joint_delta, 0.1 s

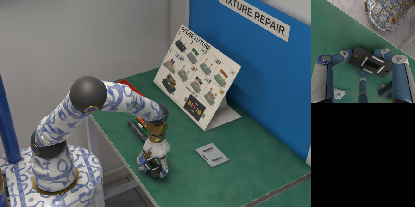R joints 66 34 65 127 -44 47 -71, 405 -73 24, 0 1 -100, -16 99 1, 62, tips 0 -38 147, 35 19 147, -34 19 147. Torso joints 499. Base. Camera -8 -1093 1131, 30 75 -60, 93 -37 0

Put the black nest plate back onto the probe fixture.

R500500500500500500500481t500507499i491495498m509495498 B500500500
